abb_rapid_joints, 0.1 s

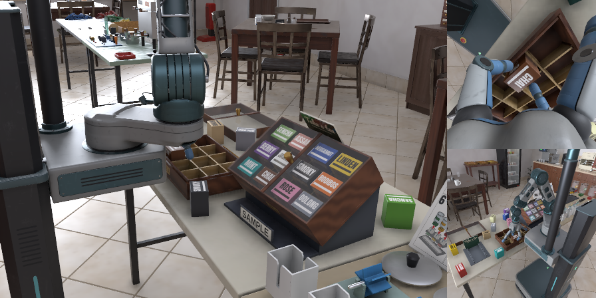R joints 44 -117 26 126 0 28 73, 271 187 80, 0 0 -100, 100 1 0, 53, tips 0 -35 157, 126 0 136, 0 37 158, -126 0 136. Torso joints 585. Base. Camera -165 -1065 594, 40 84 -37, 90 -43 1
MoveAbsJ [43.7,-116.9,26.0,125.6,0.0,28.4,72.7], vmax, fine, tool0;
g_MoveTo 53.2;
Set_thumb [0.0,-35.1,157.0];
Set_index [125.9,0.0,136.0];
Set_middle [0.0,37.1,157.5];
Set_ring [-126.1,0.0,135.6];
Set_torso [585.4];
Set_base [0.0,0.0,0.0];

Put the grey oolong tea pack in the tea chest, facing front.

MoveAbsJ [43.7,-116.9,24.3,125.8,0.0,29.9,72.7], vmax, fine, tool0;
g_MoveTo 55.8;
Set_thumb [0.0,-38.1,158.0];
Set_index [123.9,0.0,138.0];
Set_middle [0.0,37.6,156.8];
Set_ring [-124.1,0.0,137.6];
